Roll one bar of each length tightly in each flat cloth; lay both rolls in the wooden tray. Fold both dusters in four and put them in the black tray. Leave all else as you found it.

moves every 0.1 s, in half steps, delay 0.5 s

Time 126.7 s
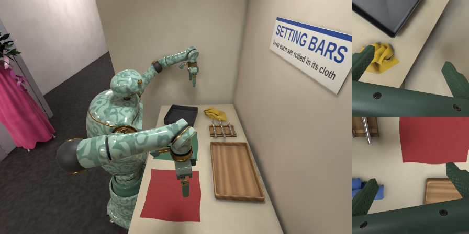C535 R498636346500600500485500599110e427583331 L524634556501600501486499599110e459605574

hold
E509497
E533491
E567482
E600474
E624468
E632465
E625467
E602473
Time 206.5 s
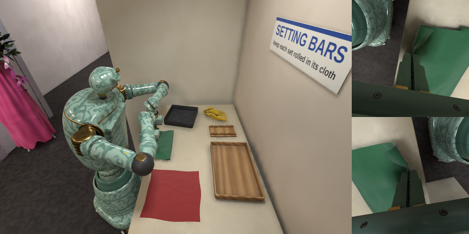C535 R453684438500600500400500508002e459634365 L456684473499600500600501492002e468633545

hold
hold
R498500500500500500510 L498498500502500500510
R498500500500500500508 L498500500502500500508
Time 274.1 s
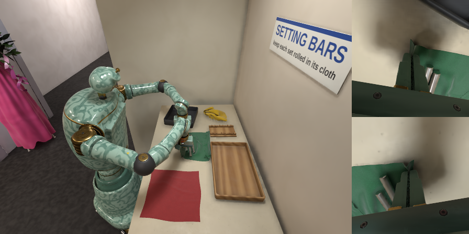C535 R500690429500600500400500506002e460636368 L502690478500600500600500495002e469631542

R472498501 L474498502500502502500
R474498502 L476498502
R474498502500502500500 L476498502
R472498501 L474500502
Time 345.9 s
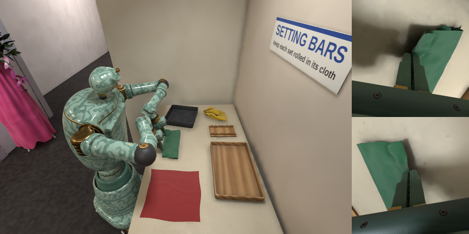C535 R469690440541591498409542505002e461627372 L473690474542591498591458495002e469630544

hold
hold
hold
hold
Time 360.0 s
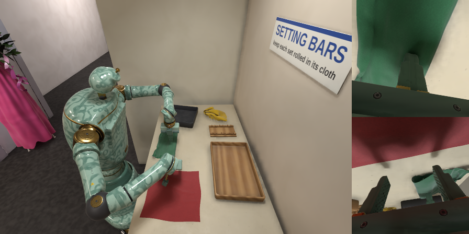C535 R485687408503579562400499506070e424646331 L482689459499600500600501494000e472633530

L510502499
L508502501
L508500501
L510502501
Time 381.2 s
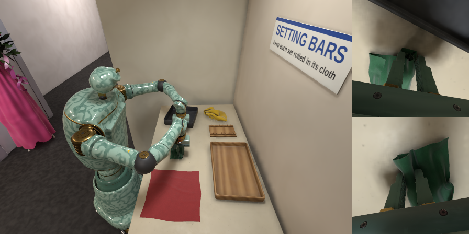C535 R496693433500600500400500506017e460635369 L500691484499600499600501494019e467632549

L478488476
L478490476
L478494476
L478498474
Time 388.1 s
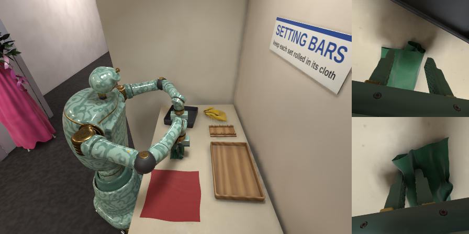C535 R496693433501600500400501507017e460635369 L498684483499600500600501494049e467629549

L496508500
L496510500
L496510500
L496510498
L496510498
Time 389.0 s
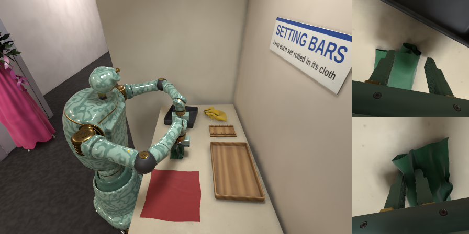C535 R496693433501600500400501507017e460635369 L499687483500600500600500494049e467630548

L498506500
L500506500
L500504500
L498504500
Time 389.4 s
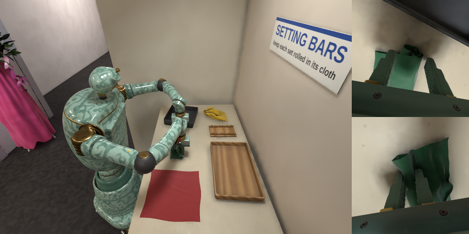C535 R496693433501600500400501507017e460635369 L498689483500600500600500494049e467632548

L498506500
L498506502
L498506500
L498506500
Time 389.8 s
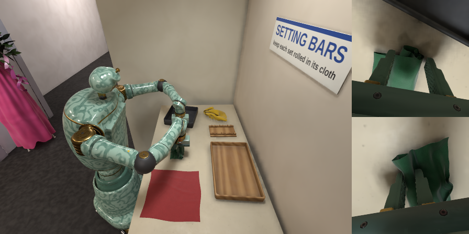C535 R496693433501600500400501507017e460635369 L499691483500600500600500494049e467633548

L500504500
hold
hold
L498498500500500500493
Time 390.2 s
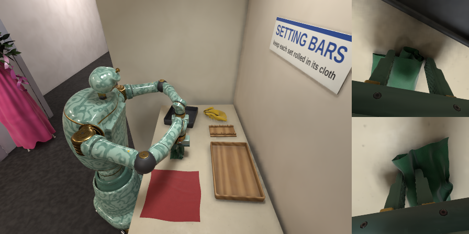C535 R496693433501600500400501507017e460635369 L498692483500600500600500494049e467633548

hold
hold
L500500500
L500500500500500500493
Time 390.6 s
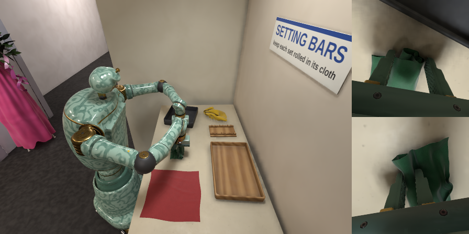C535 R496693433501600500400501507017e460635369 L498693483500600500600500494049e467634548

hold
L500498500500500500493
hold
L500498500
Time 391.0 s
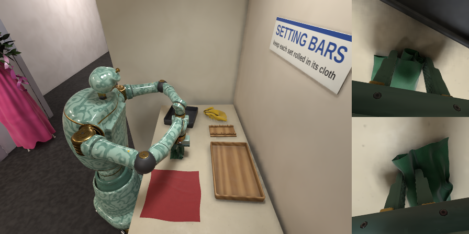C535 R496693433501600500400501507017e460635369 L498693483500600500600500494042e467634548

L500498500500500500490
L500498500500500500490
L500500500500500500503
hold
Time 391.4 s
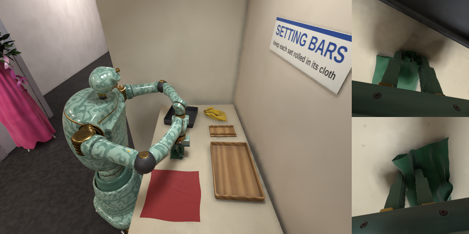C535 R496693433501600500400501507017e460635369 L499693483500600500600500494028e467634548

L500500500500500500490
L500498500500500500490
hold
hold
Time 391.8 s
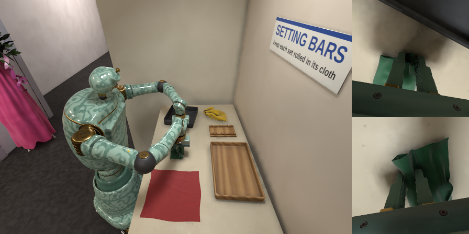C535 R496693433501600500400501507017e460635369 L499693483499600500600501494018e467634548

L498500500500500500496
L500500500
hold
hold
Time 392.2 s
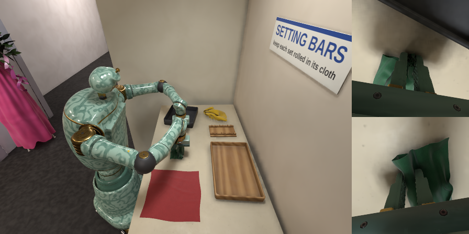C535 R496693433501600500400501506017e460635369 L499693483499600500600501494012e467634548

hold
hold
L500500500
hold
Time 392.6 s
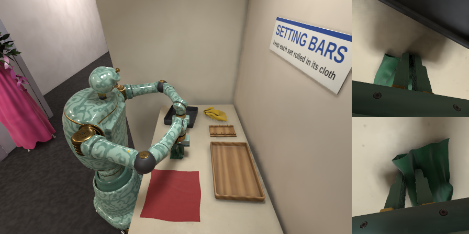C535 R496692433501600500400501506017e460635369 L499693483499600500600501494007e467634548

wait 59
L500500500500500498497
hold
hold
hold
L500500500500500500497
hold
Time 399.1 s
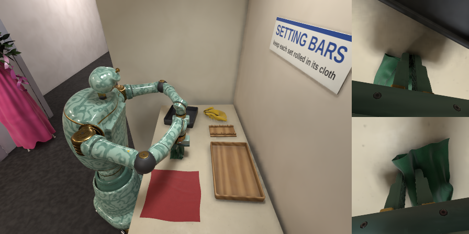C535 R496692433501600500400501506017e460635369 L499693483499600500600501494004e467634548

hold
R500490500498498498500 L500492500498500496500
R500480500499498494500 L500482500499500492500
R500476500499500492500 L500476500499500490500
R498476500499500490500 L498474498499500492500
R500478500499500490500 L500476498499500492500
R502478500501500492500 L502478498499500490500
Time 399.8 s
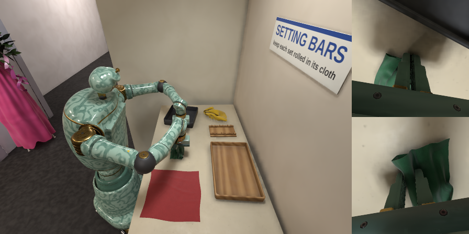C535 R496692432501600500400501506017e460635369 L499692483500600500600500494004e467634548

R500480500501500492500 L500480498499500490500
R500482500499500492500 L500482498499500492500
R500482502499500490500 L500482500499500492500
R502482502499500490500 L502480500499500490500
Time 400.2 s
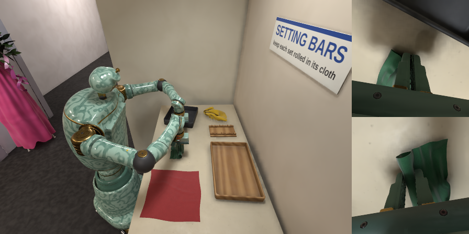C535 R496688432507600499400507506017e460632368 L499688483506600499600494494004e467632549

R500480500499500492500 L500480500499500490500
R500480500501500492500 L500480500501500492500
R500482500501498490500 L500482500501500492500
R500482500499498490500 L500482498499500490500
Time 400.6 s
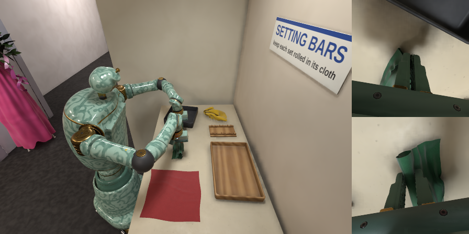C535 R497684432513599499401513506017e460630367 L500685483512599499599488494004e466630550

R500480500499500492500 L500480500499500490500
R500480500499500492500 L500480500499500492500
L500488500
R498494500 L500494500498500498500
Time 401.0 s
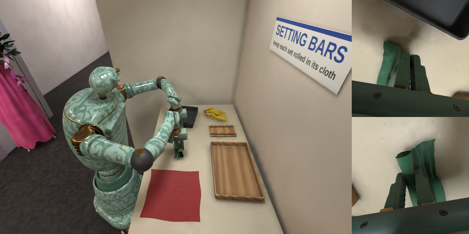C535 R497681432521598499402521506017e459628365 L500681483520598499598480494004e466628552

hold
hold
hold
hold
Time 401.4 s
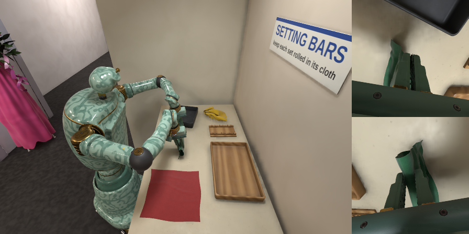C535 R498678432526597498404526506017e459626365 L501678483525597498597475495004e465626552

hold
hold
hold
hold
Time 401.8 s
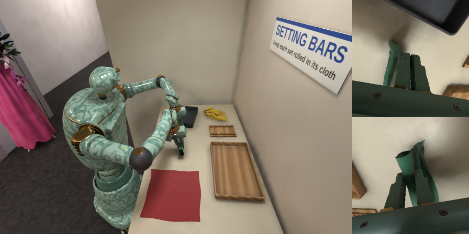C535 R497677432526597498404526506017e459626365 L501678483525597498597475495004e465626553

hold
R498496500 L498496500
R502488500500500498500 L500488498500500498500
R504478500 L502478498500500496500
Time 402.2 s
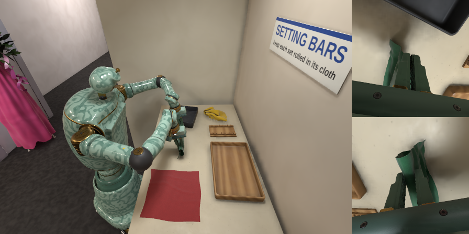C535 R498678432526597498404526506017e459626365 L501678483525597498597475495004e465626553

R504474500500500496500 L504474498500500496500
R504474500 L504474498500500496500
R506474501500500496500 L504474498500500496500
R506474501 L504474498500500496500
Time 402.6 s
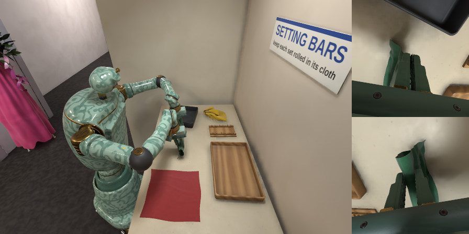C535 R498677432526597498404526506017e459625365 L501677483525597498597475495004e465626553

R504474500500500496500 L504474498498500496500
R504474500 L504474498498500496500
R506474501500500496500 L506474499500500496500
R506474501 L504476498500500496500
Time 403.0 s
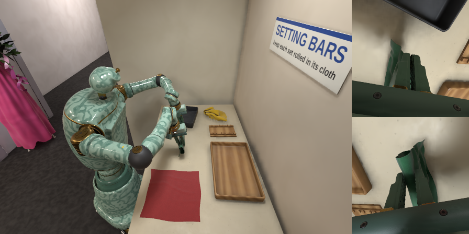C535 R499673432528596498404528506017e458623365 L502673483528596499596472495004e465624552

R502482500 L502482498
hold
hold
hold
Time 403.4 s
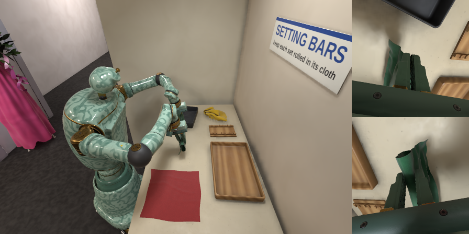C535 R500668432530595498405530506017e458621365 L503668482530595499595470495004e465621552

hold
hold
B501498500
B502496500
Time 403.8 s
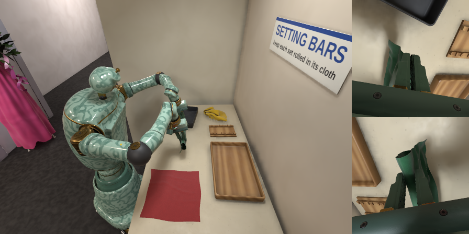C535 R501665432531595498405531506017e458619366 L504666482531595499595469495004e465619551

B503495500
B504495500
B505494500
B505493500
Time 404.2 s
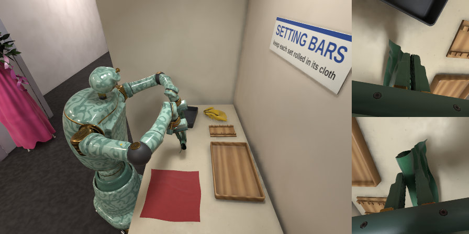C535 R501666432531595498405531506017e458619366 L504666482531595499595469495004e465619551

B505492500
B506491499
B506491499
B506491500
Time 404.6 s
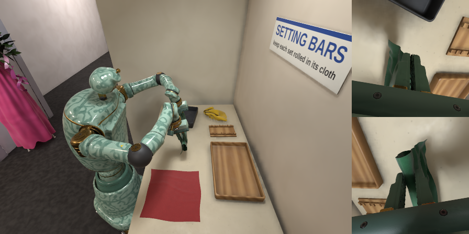C535 R503666430531595498405531506017e459619364 L506666480531595499595469495004e466619550

B506491500
B506492500
B505492500
B505493500
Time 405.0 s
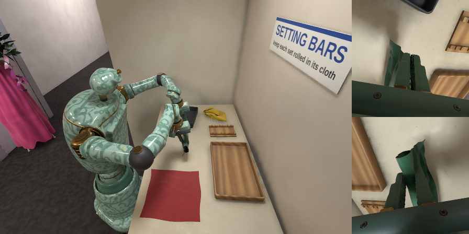C535 R505665426531595498405531506017e461619360 L508666476531595499595469495004e468619546

B504494500
B503495500
B503496500
B502497500
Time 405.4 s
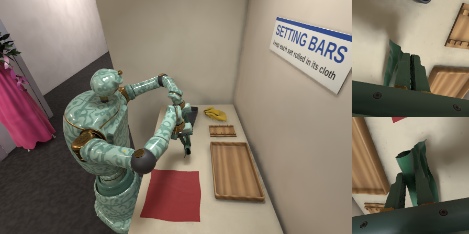C535 R507666422531595498405531506017e463619356 L510666473531595499595469495004e471619542

hold
hold
B501499500
B502497500
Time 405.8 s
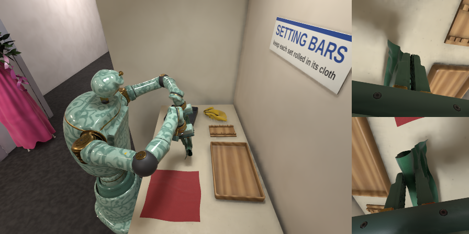C535 R508666420531595498405531506017e465619354 L512666470531595499595469495004e472619539

B503496500
B504495499
B504494499
B505493500
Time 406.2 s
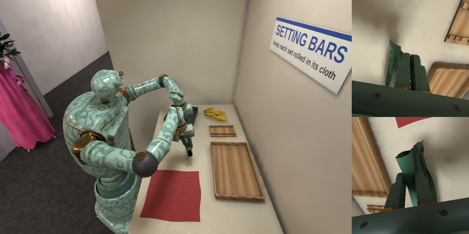C535 R509665419531595498405531506017e466619353 L512666470531595499595469495004e473619539

B505492500
B505491500
B506491500
B506491500
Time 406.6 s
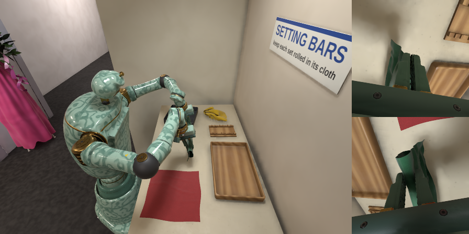C535 R510666417531595498405531506017e466619351 L513666467531595499595469494004e474619537

B506492500
B506492500
B505492500
B504493500
